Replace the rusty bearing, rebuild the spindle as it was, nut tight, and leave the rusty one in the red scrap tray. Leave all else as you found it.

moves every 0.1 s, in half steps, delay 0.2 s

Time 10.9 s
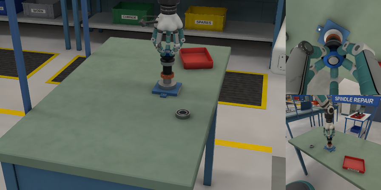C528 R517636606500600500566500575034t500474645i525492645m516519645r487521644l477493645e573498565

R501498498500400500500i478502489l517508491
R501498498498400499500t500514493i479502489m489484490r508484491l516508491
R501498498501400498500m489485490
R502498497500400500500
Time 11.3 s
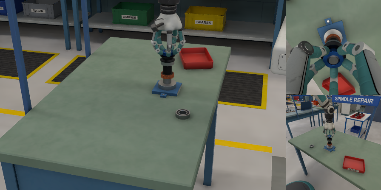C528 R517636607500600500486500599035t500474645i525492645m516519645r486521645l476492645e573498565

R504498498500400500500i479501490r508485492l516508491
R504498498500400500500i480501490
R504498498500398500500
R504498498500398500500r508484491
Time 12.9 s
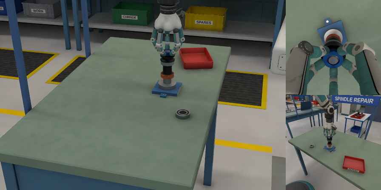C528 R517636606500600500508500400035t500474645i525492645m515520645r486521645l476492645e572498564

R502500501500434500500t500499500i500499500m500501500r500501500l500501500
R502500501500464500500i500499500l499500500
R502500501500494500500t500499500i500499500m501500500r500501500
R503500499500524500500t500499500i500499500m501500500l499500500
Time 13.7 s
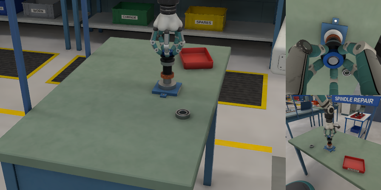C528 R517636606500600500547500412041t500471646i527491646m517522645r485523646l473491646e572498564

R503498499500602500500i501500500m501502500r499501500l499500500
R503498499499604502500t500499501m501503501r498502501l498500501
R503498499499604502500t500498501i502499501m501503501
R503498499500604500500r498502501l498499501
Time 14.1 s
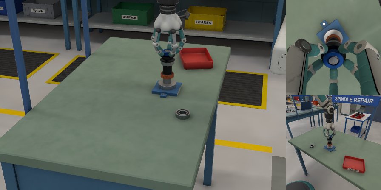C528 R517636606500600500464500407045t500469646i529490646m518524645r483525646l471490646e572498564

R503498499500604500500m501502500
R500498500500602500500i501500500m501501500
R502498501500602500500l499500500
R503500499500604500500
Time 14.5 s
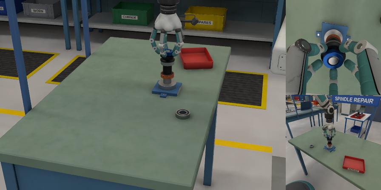C528 R517636606500600500408500461049t500467647i531490647m519526646r481527646l469490647e572498564

R503498499500604500500
R503498499500602500500
R503498499500602500500
R503498499500604500500
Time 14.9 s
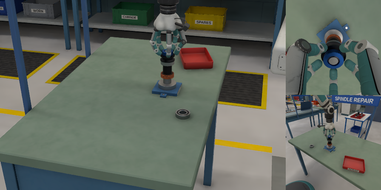C528 R517636606500600500407500538050t500467647i531490646m520526646r481527647l469490647e572498564

R502498501499604502500
R502498501499604502500
R503498499500604500500
R503498499500602500500
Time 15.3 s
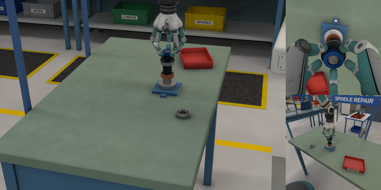C528 R517636606500600500453500588050t500467647i532490646m520526646r481527647l468490647e572498565

R501498498500602500500
R503498499500604500500
R503498499500604500500t500501500i499500500r501499500l501500500
R503498499500604500500t500505500i496501500m498497500r503496500l505501500
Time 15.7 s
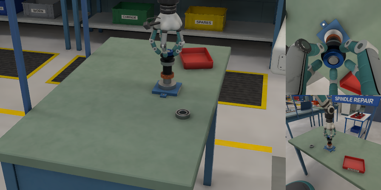C528 R517636606500600500540500592050t500467647i532490646m520526646r481527647l468490647e572498565

R503498499500600500500
R502498501500584500500t500505500i496501500m498497500r503496500l505502500
R502498501502564501500t500504500i495502500m497497500r503496500l505502500
R503498499502536501500m497497500r502497500
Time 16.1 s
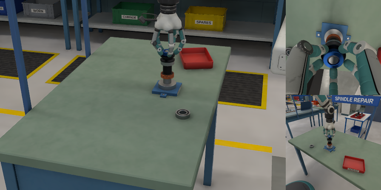C528 R517636606500600499592500538043t500471647i528491646m518524646r483524647l472491647e573498565

R501498498500512500500t500500499l500500499
Rt500506497i493502496m497495497r504493496l508502496
Rt500511495i486505493m493490494r508487493l515504493
R503498499500498500500t500512495i484505492m492488493r509486492l517505492
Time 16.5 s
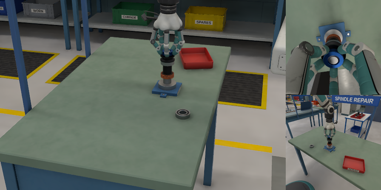C528 R517636606500600500599500516039t500473647i526491647m516522646r485522647l473492647e573498564

R503498499500478500500
R503498499500452500500r508486492l515505493
R503498499500426500500
R503498499500408500500
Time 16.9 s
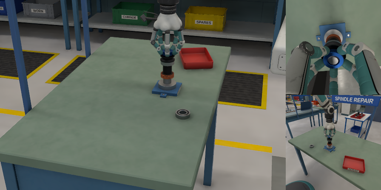C528 R517636606500600500596500528036t500474646i525492646m515521645r486521646l475492646e572498565

R503498499500400500500t500511495i484506492r509485492l516506492
R503498499500396500500t500513494i482506490m491486492r510484490l518507491
R503498499500396500500t500514493i480507489m490484491r511482489l520507490
R503498499500396500500t500515493i479507489m489483490r512481488l521508489
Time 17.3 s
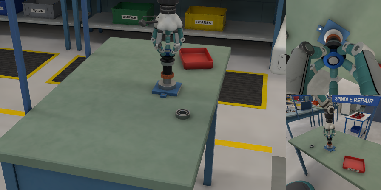C528 R517636606500600500555500584035t500474646i525492646m515521645r486521646l475492646e572498564

R503498499500396500500
R503498499500396500500
R502498501500396500500
R502498501500396500500
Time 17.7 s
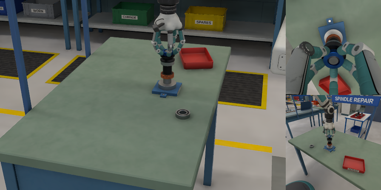C528 R517636606500600500488500599035t500475646i525492646m515521645r486521646l476492646e572498564

R503498499500396500500
R503498499500396500500
R503498499500396500500
R503498499500396500500
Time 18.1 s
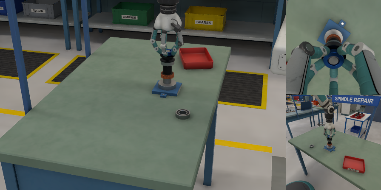C528 R517636606500600500415500553035t500475646i525492646m515521645r486521646l476492646e572498565

R503498499500396500500
R503498499500396500500
R503498499500396500500
R503498499500396500500
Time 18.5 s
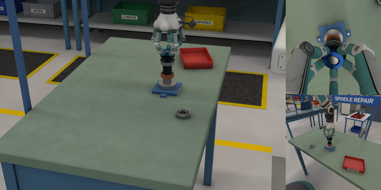C528 R517636606500600500403500476035t500475646i525492646m515521645r486521646l476492646e572498564

R503498499500396500500
R503498499500396500500
R503498499500396500500
R503498499500396500500m490483490r511480488l520509489
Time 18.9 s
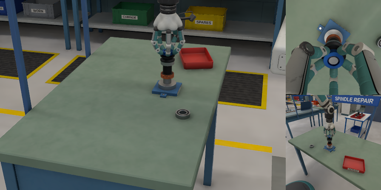C528 R517636606500600500441500419035t500475646i525492646m515521645r486521646l476492646e572498564

R503498499500396500500
R503498499500398500500t500512495i483506492m492486493r509483491l516507492
R503498499500414500500t500504498i493502497m497494497r504494497l507503497
R503498499500436500500t500499500i501500500m500501500r500501500l500499500
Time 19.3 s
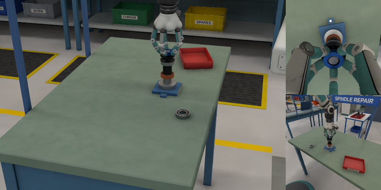C528 R517636606500600500527500404035t500475646i525492646m515521645r485521646l475492646e573498564

R503498499500464500500
R503500499500494500500m501501500r500501500l499500500
R503500499500524500500t500500499i500500499
R503498499500548500500t500498500i502499500m502502500r499502500l498500500
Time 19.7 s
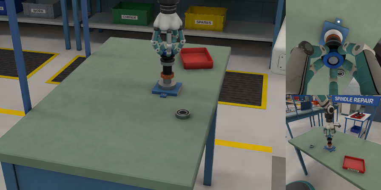C528 R517636606500600500562500422039t500473646i527492646m515523646r484523647l474491647e573498564

R503498499500572500500t500494500i505498500m503504500r496504500l495499500
R503498499500592500500t500494500r495505499
R502498501500602500500m502502501r497503500
R500498500500604500500l498499500
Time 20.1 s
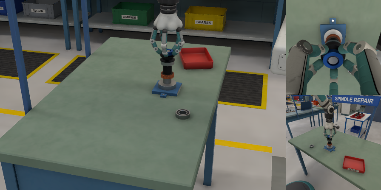C528 R517636606500600500532500405043t500470646i528491646m517524646r484524647l472491647e573498564

R501498498500604500500m501501501
R503498499500604500500
R503498499500602500500
R502498501500602500500
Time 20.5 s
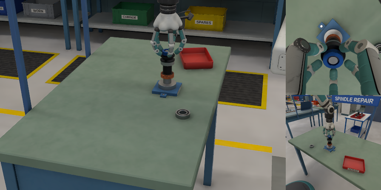C528 R517636606500600500446500416051t500466646i531489646m519527647r480528646l468490647e572498564

R502498501500604500500
R503498499500604500500
R503498499500604500500
R503498499500602500500
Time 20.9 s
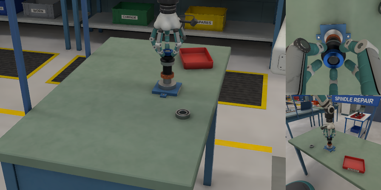C528 R517636606500600500402500479051t500466646i532489646m519527647r480528646l468490647e572498564

R503498499500602500500
R502498501500604500500
R500498500502604501500
R501500498500604500500
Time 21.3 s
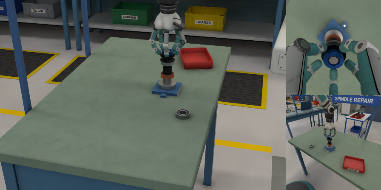C528 R517636606500600500417501555051t500466646i532489646m519527647r480528646l468490647e573498564

R503498499500602500500
R503498499500602500500
R503498499500604500500
R503498499500604500500
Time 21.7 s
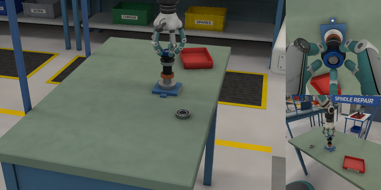C528 R517636606500600500481500598051t500466646i532489646m519527647r481528646l468490647e572498564

R502498501502604501500
R503498499502604501500m499499500r500499500l502500500
R503498499500602500500t500504500i496502500m497496500r502496500l505501500
R503498499499600502500t500507500l505502500
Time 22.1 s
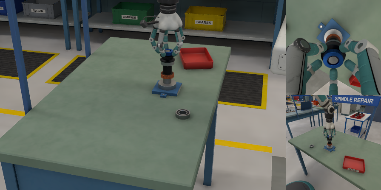C528 R517636606500600500557500582051t500466646i532489646m519527647r481528646l468490647e573498564

R503498499500586500500t500504500m497495500r503496500l505502500
R503498499500564500500t500504500i496501500m497496500r503496500l505502500
R500500500500536500500t500499500i496501500r503496500
Rt500501500i498500500m498497499r501498499l503501499
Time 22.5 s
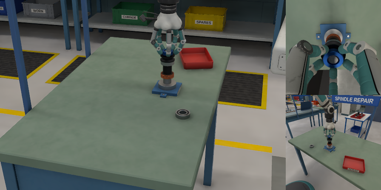C528 R517636606500600500597500526042t500471646i528491646m516523647r483524647l473491647e573498564

R503498499t500507497i491503495m493490494r506492495l512503494
Rt500513495i483506491m488484490r511485491l520505490
R502498501500498500500t500515493i480507489m486481488r512483489l523506488
R502496501500478500500l522506488
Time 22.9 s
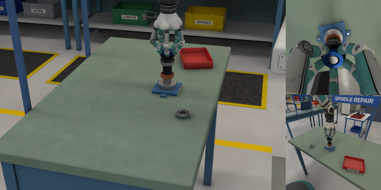C528 R517636606500600500599500516038t500472646i526491646m516521647r485521646l474493647e573498564

R500496500502454501500
R501496498502428501500m488482489r512485490
R501496498500406500500t500513494
R503496499500398500500
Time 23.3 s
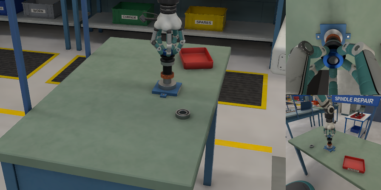C528 R517636606500600500592500540035t500474645i525492645m514521646r485520645l475493646e573498564

R503496499500396500500
R501496498500396500500
R501496498500396500500
R503496499500396500500
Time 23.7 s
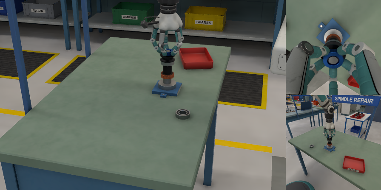C528 R517636606500600500537500593035t500474645i525492645m514521646r485520645l475493646e573498564

R503496499500396500500
R503496499500396500500
R503498499500396500500
R503498499500396500500m489481488l521507488
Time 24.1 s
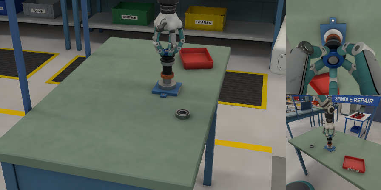C528 R517636606500600500459500591035t500474645i525492645m514521646r485520645l475493646e573498564

R503496499500396500500
R503498499500396500500
R503498499500396500500
R504496498500396500500
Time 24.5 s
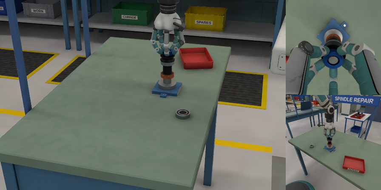C528 R517636606500600500406500535035t500474645i525491645m515521646r485520645l475493646e573498564

R503498499500396500500
R503498499500396500500
R503498499500396500500
R503498499500396500500
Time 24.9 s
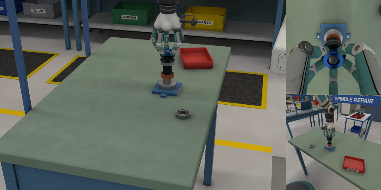C528 R517636606500600500406500466035t500474645i525491645m515521646r485520645l475493646e573498564

R503498499500396500500
R503498499500396500500
R504498501502396501500
R504498501502396501500
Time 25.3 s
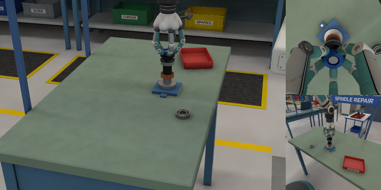C528 R517636606500600500459500409035t500474645i525491645m515521646r485520645l475493646e573498564

R503498499500398500500t500511494i485505492m491485491r510488492l518504491
R502498501500414500500t500504498i494502497m496494497r504495497l507502497
R502498501500436500500t500499500i500501500m500501500r500501500l500501500
R502498501500466500500i501500500l499500500
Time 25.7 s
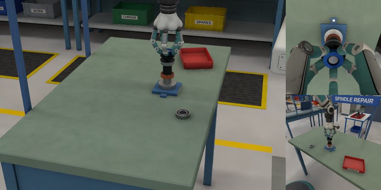C528 R517636606500600500543500410035t500474645i525491645m515521646r485520645l475493646e573498564

R503498499500494500500t500499500m501500500r500501500
R503498499500522500500t500499500i500499500m501500500l499500500
R503498499500548500500t500498500i502499500m502501500r499502500l498499500
R503498499500574500500t500496500i504499500m502503500r497503500l497499500
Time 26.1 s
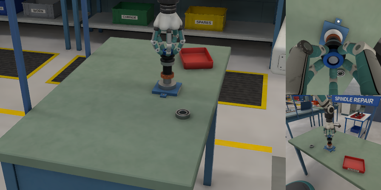C528 R517635606500600500559500419039t500472646i527491646m516523647r484522646l473493647e573498564

R502498501500592500500t500497500
R502498501500600500500i502500500m502503500l497499500
R503500499500604500500r499502501l498498500
R503498499500604500500t500499501i501500501r499502501
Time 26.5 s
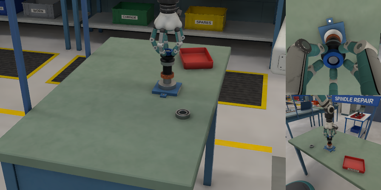C528 R517635606500600500513500401045t500469646i529490646m518524647r482525646l471492647e573498564

R503498499500604500500m501501500
R503498499500604500500t500499501i501500501r499501500l499499500
R501498498500602500500t500499500i501500500
R500498500500602500500
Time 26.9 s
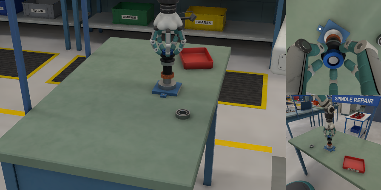C528 R517635606500600500431500428049t500467647i531490647m519526647r481527647l469490647e573498564

R502498501500604500500
R503498499500604500500
R503498499500604500500
R503498499500602500500
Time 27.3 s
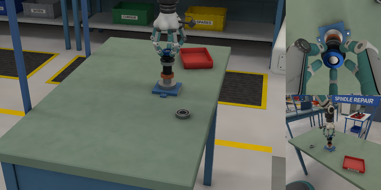C528 R517635606500600500400500499050t500467647i532490647m519527647r481527646l468490647e573498564

R503498499500602500500
R503498499500604500500
R502498501500604500500
R502498501500604500500
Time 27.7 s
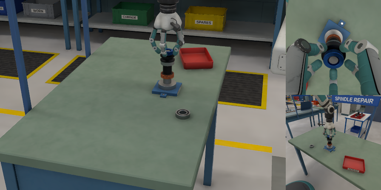C528 R517635606500600500423501563051t500467647i532490647m519527647r480527646l468490647e573498564

R503498499502602501500
R503498499502602501500
R501498498500604500500
R503498499500604500500
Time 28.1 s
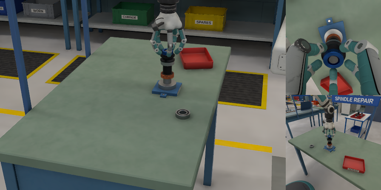C528 R517635606500600500501500600051t500467647i532490647m519527647r480527646l468490647e573498564

R503498499500602500500t500501500i499500500m499499500r501499500l501500500
R503498499499602502500t500505500i495501500m497496500r503496500l505501500
R502498501500602500500
R502498501500586500500t500505500i495502500m497496500r503496500l505502500
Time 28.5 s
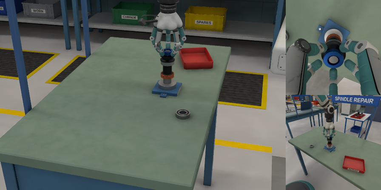C528 R517635606500600500565500576050t500467647i532490647m519527647r481527646l468490647e573498564

R501500498502564501500t500505500i495502500m497496500r503496500l505502500
R503500499502536501500t500503499i495502498m497496498r503496498l505502498
R503498499500512500500t500508496i488504494m492489494r507490494l512504494
Rt500514492i481507489m487483488r511484489l520506489
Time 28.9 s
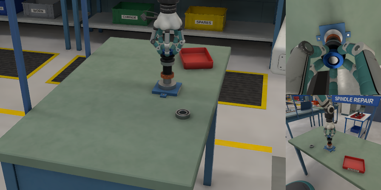C528 R517635606500600500598500518039t500473647i526491647m517522647r484522647l474492647e573498564

Rt500515492i480507488m486482488r512483489l521506488
Rt500514493i481507489
Ri481507490m487483489r511484490l520505489
R503494499
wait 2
R503492499500476500500
R503492499500448500500
